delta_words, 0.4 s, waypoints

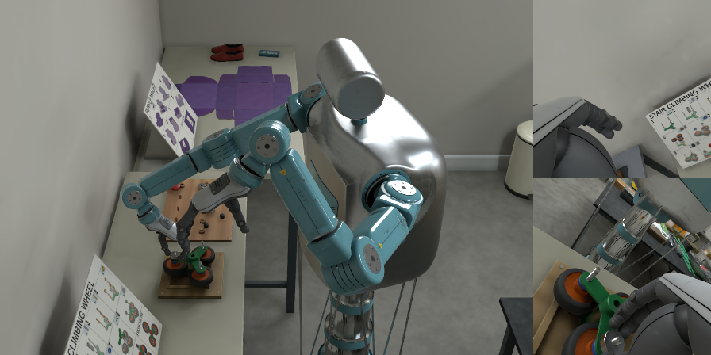R -262 1354 1537, 0 100 0, 95 0 -32, 25, tips 15 26 124, 24 67 125, 6 66 126. L -95 845 1015, 0 100 0, 96 0 29, 96, tips 15 12 123, 21 -106 124, 4 -106 125. Base. Camera 1437, 0 58 82, 100 0 0

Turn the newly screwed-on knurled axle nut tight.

R right 0 cw 15 close 4t501503500i500495500m500496499 L away 1 B500500500
